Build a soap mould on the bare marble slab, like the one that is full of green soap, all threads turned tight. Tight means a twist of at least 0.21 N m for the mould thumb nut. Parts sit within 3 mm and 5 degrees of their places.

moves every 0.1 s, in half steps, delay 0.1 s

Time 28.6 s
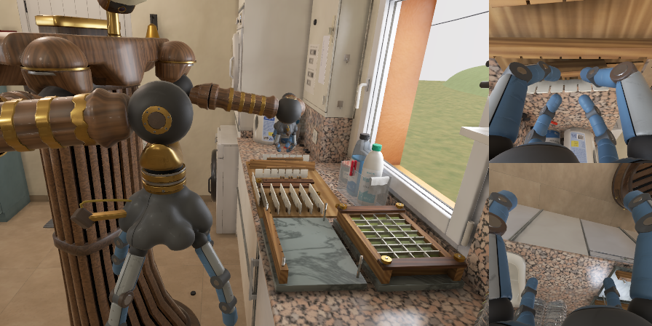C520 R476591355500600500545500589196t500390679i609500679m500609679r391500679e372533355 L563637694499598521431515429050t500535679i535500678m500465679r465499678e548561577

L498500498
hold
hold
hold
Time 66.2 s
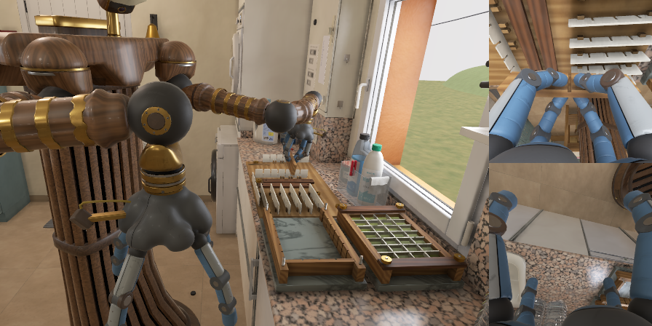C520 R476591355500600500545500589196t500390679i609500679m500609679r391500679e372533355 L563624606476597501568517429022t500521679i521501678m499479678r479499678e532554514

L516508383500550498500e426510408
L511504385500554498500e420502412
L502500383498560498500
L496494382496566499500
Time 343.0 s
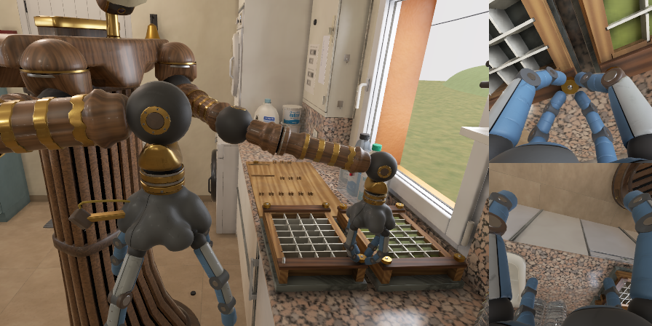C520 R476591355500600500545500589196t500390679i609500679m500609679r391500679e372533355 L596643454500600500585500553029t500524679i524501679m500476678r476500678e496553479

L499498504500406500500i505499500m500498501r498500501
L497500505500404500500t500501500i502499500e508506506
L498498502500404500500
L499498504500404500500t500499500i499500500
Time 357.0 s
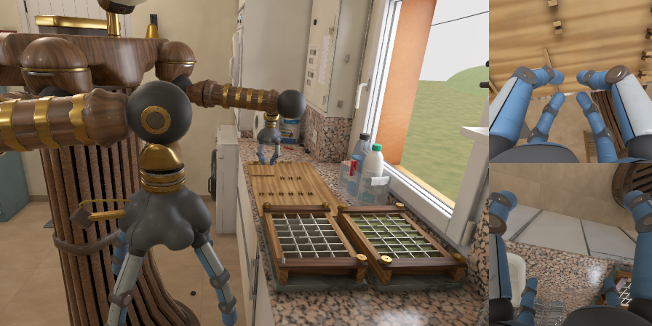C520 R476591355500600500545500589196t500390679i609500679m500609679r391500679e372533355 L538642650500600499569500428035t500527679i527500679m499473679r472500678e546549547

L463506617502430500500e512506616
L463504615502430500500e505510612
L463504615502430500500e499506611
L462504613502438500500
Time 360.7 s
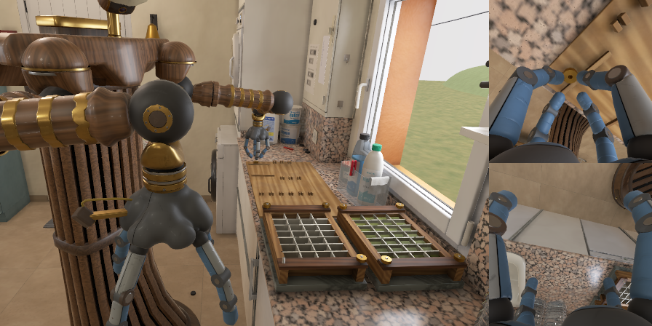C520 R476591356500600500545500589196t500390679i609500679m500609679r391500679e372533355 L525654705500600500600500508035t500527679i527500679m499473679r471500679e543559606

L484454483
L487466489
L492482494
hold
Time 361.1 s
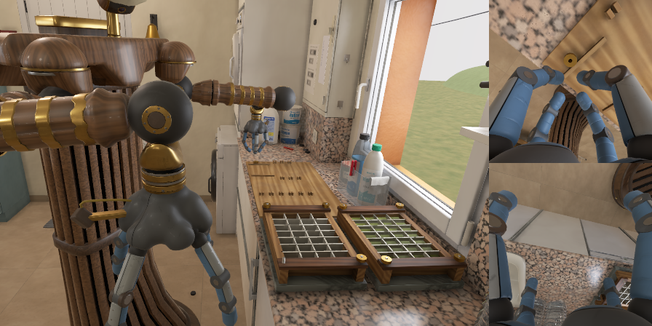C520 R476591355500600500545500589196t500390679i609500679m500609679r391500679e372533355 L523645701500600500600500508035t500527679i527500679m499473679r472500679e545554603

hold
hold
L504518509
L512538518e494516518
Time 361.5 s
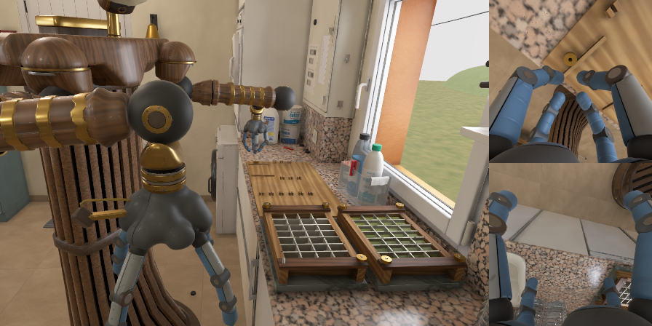C520 R476591355500600500545500589196t500390679i609500679m500609679r391500679e372533355 L523645701500600500600500508035t500527679i527500679m499473679r472500679e545554602

L513556522
L513562520
L507558511
L500544502
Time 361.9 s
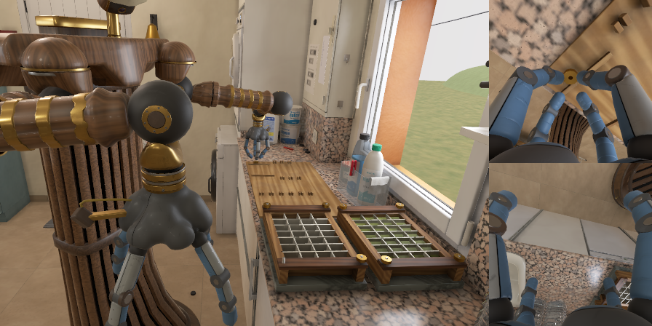C520 R476591355500600500545500589196t500390679i609500679m500609679r391500679e372533355 L526658705499600499600501508035t500527679i527500679m499473679r472500679e543560607

L498530498
L498522498e498508502
L498512498
hold
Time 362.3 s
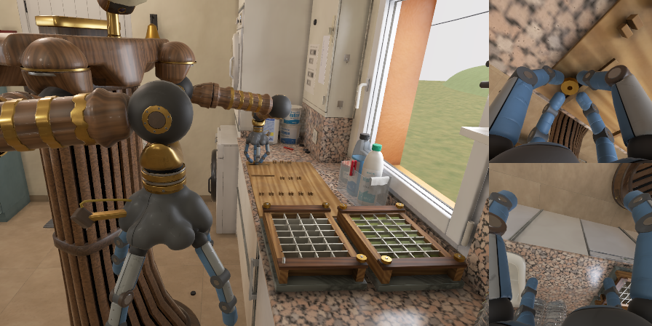C520 R476591355500600500545500589196t500390679i609500679m500609679r391500679e372533355 L526663705500600500600500508035t500527679i527500679m499473679r473500678e542564608

hold
Lr498500502
L498502502
L497488503r497500502
L497470503r497500502
L496452499r499500501
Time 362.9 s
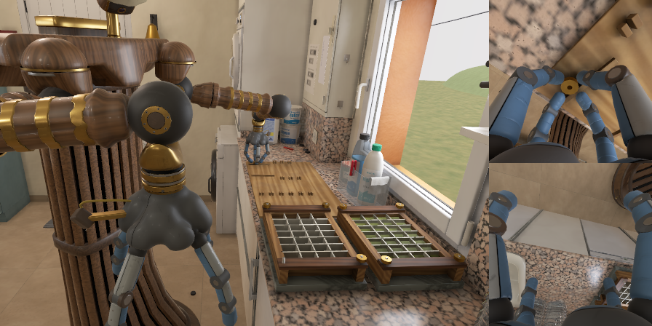C520 R476591355500600500545500589196t500390679i609500679m500609679r391500679e372533355 L526663705500600500600500508035t500527679i527500679m499473679r472500679e542563608

L492442494r501500500
L487442487e510464481
L483444481r501500499
L483454481
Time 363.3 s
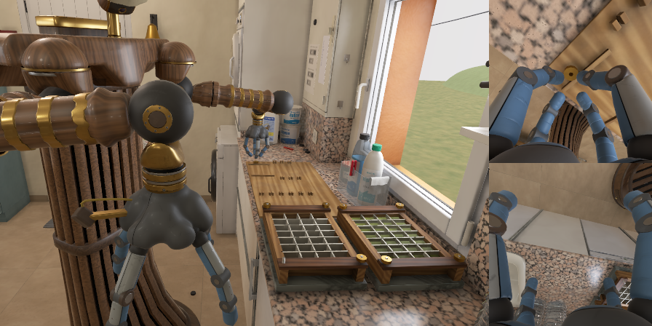C520 R476591355500600500545500589196t500390679i609500679m500609679r391500679e372533355 L525652704500600500600500508035t500527679i527500679m499473679r472500680e544557605

L487468487
L492484494
hold
L498498500
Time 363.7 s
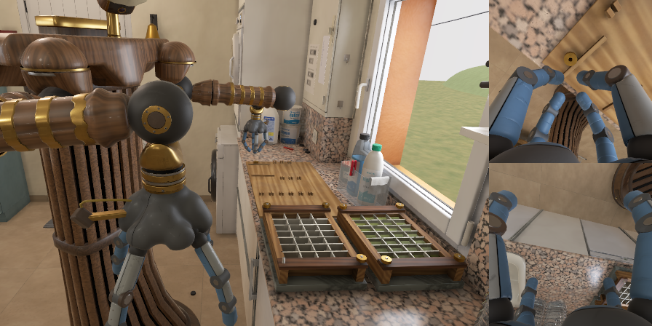C520 R476591355500600500545500589196t500390679i609500679m500609679r391500679e372533355 L523644701500600500600500508035t500527679i527500679m499473679r472500679e545553602

hold
hold
L498500500
L501510506
L509526514
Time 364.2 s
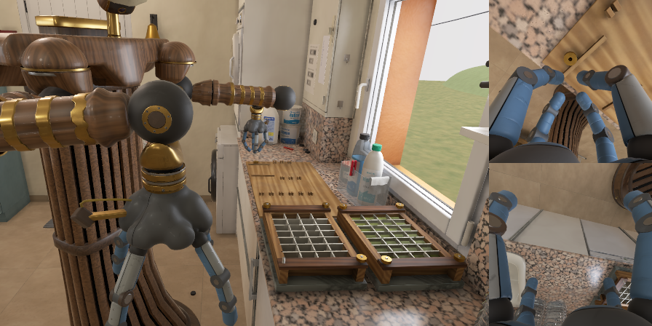C520 R476591355500600500545500589196t500390679i609500679m500609679r391500679e372533355 L523644701500600500600500508035t500527679i527500679m499473679r472500679e545553602

L513546520e493522516
L513564520e491532516
L509564514e491536514
L503552505
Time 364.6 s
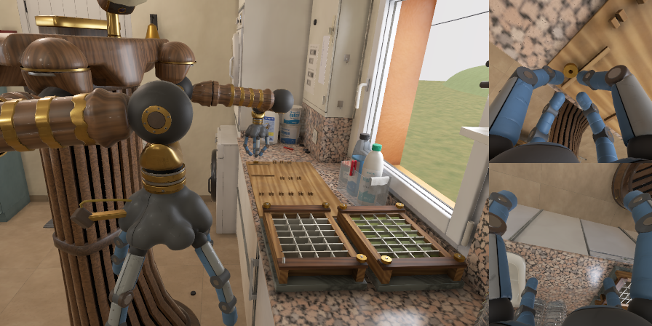C520 R476591355500600500545500589196t500390679i609500679m500609679r391500679e372533355 L525654705499600500600501508035t500527679i527500679m499473679r472500679e543558606

L498534500
L496528499
L496518499
hold
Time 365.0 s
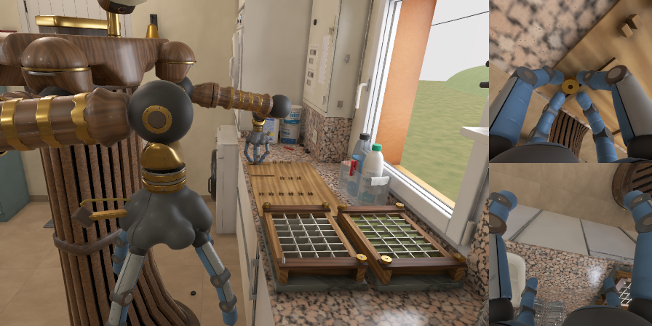C520 R476591355500600500545500589196t500390679i609500679m500609679r391500679e372533355 L526663705499600500600501508035t500527679i527500679m499473679r473500678e542564608

hold
L498506502r498499502
hold
L498496502r497499502
L498480502r497500502
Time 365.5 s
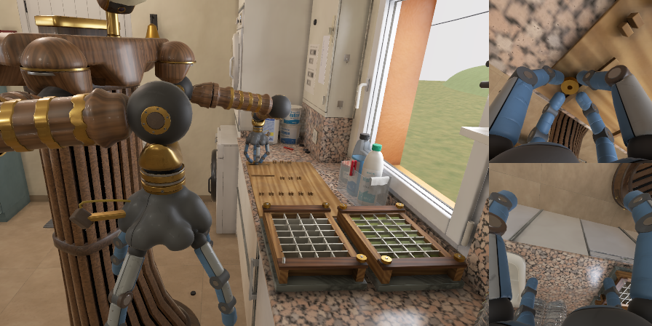C520 R476591355500600500545500589196t500390679i609500679m500609679r391500679e372533355 L526664705500600499600500508035t500527679i527500679m499473679r474500678e542564608

L496462499r498500502e508474490
L495446495r501500500
L491440490
L484440485
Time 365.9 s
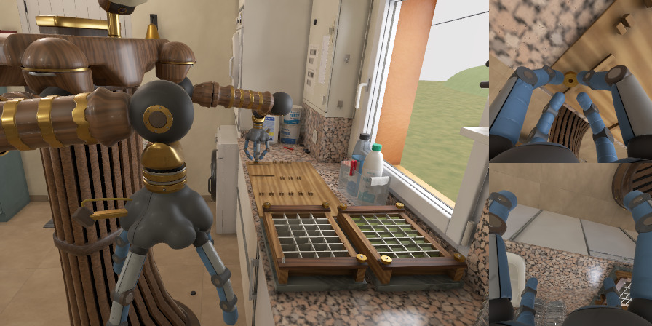C520 R476591356500600500545500589196t500390679i609500679m500609679r391500679e372533355 L526657705500600500600500508035t500527679i527500679m499473679r471500680e543560607

L484450483
L486462485e507476484
L490474490e504480491
hold
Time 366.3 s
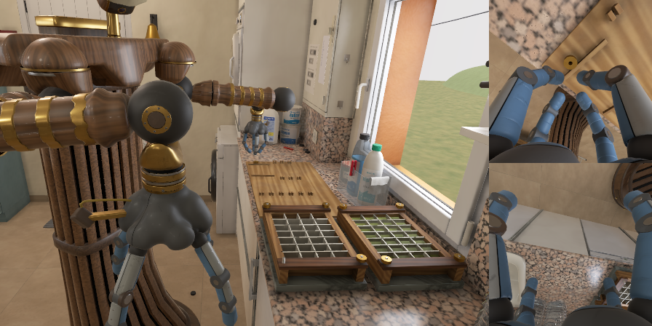C520 R476591355500600500545500589196t500390679i609500679m500609679r391500679e372533355 L523646702500600500600500508035t500527679i527500679m499473679r472500679e545554603

hold
L498500500
hold
L501508504
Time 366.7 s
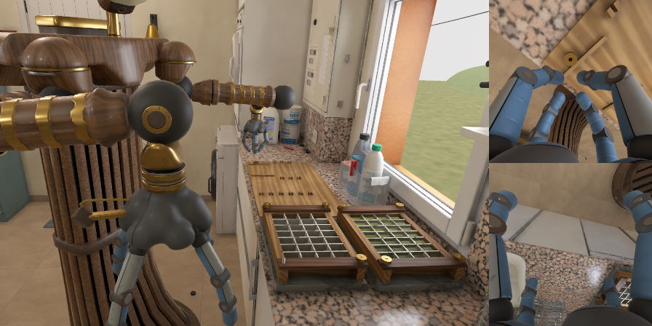C520 R476591355500600500545500589196t500390679i609500679m500609679r391500679e372533355 L523645701500600500600500508035t500527679i527500679m499473679r472500679e545553603

L509526512
L513546520
L515562521e491534516
L510564516e491532516
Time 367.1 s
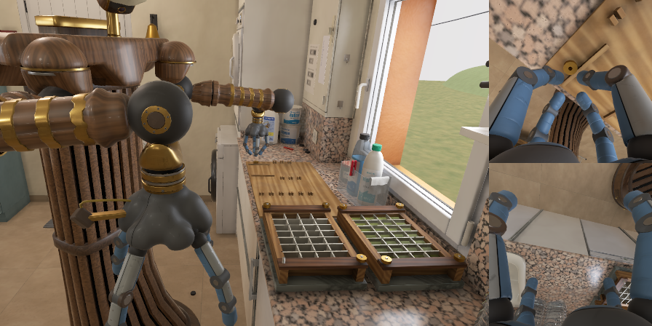C520 R476591355500600500545500589196t500390679i609500679m500609679r391500679e372533355 L525652704499600500600501508035t500527679i527500679m499473679r472500679e544557605

L504552507
L498536500
L498526498
L498518498
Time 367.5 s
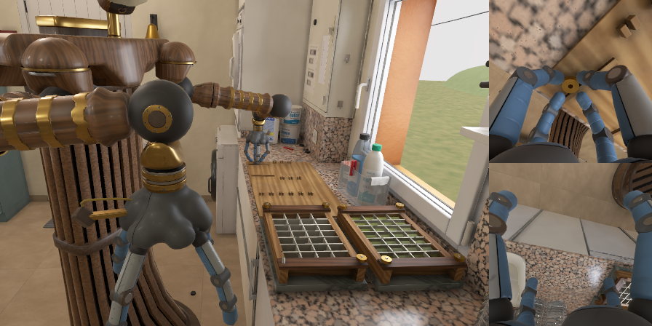C520 R476591356500600500545500589196t500390679i609500679m500609679r391500679e372533355 L526663706499600500600501508035t500527679i527500679m499473679r472500679e542563608

hold
Lr499501501
hold
Lr498501501
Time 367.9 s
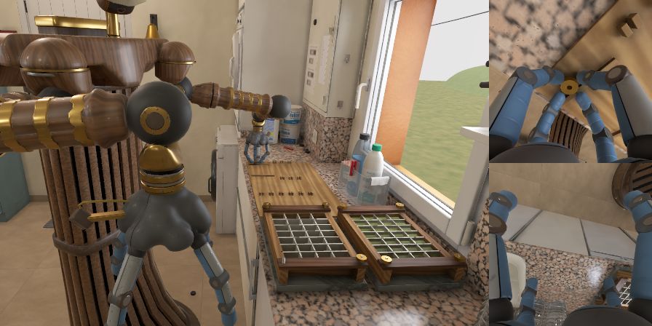C520 R476591355500600500545500589196t500390679i609500679m500609679r391500679e372533355 L526663705500600500600500508035t500527679i527500679m499473679r474500678e542564608

L498498502r497501502
L498480502
L496460499e508476488
L493446495r501500500e509462488
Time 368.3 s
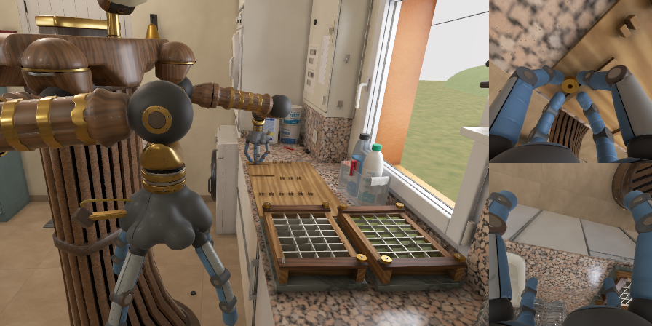C520 R476591356500600500545500589196t500390679i609500679m500609679r391500679e372533355 L526661706500600500600500508035t500527679i527500679m499473679r471500679e542563608

L490440490e509466486
L484442485e510470479
L483450481
L486462485
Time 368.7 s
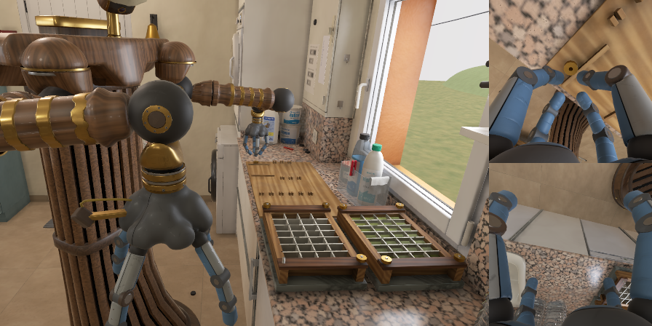C520 R476591355500600500545500589196t500390679i609500679m500609679r391500679e372533355 L524649703500600500600500508035t500527679i527500679m499473679r472500679e544556605

L490474490
L493488495
hold
hold
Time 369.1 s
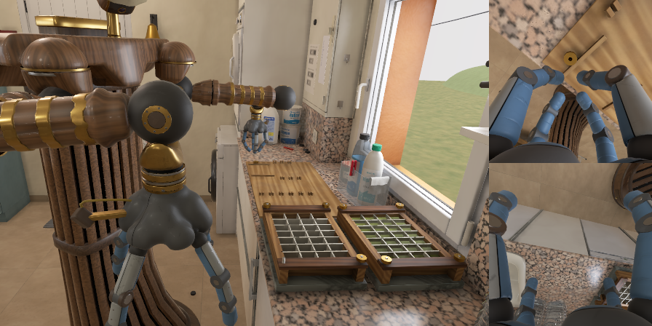C520 R476591355500600500545500589196t500390679i609500679m500609679r391500679e372533355 L522644701500600500600500508035t500527679i527500679m499473679r472500679e545553602

L503508505500484500500
L507518511500468500500
L507526515500454500500e496506511
L508530517500444498500
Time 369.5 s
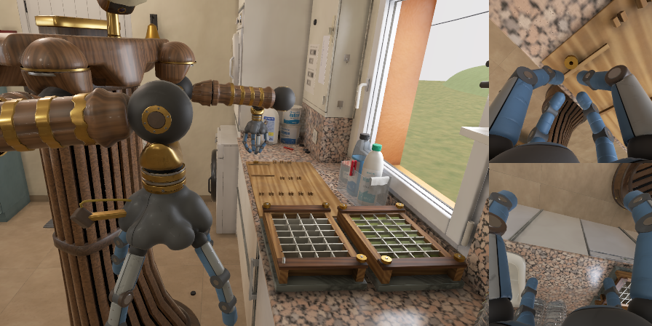C520 R476591355500600500545500589196t500390679i609500679m500609679r391500679e372533355 L524647703499600500597501524035t500527679i527500679m499473679r472500679e545554603

L509530514500438498500
L506532509500438500500
L503534505502446500500e497514505
L500534502502456500500
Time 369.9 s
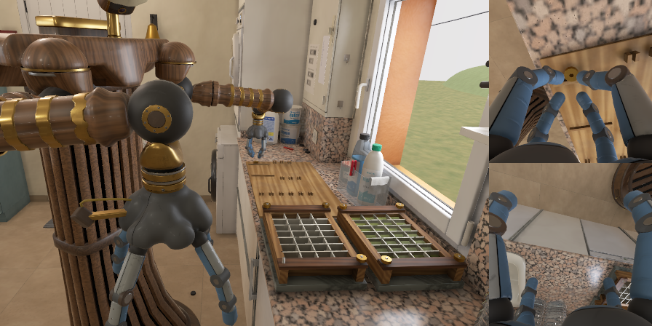C520 R476591355500600500545500589196t500390679i609500679m500609679r391500679e372533355 L526654705500600499577501564035t500527679i527500679m499473679r472500679e543557607

L498528500502474500500
L496522501
L498518500
L498516500
